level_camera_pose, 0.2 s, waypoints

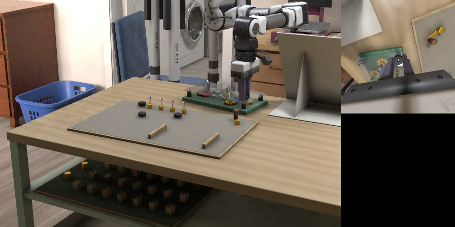R 235 543 1758, 0 100 0, -56 0 -83, 23. Base. Camera 604, 0 32 95, 100 1 0
R559636690500600500444500417023 B500500500

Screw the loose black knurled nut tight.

R559636690500600500413500451000
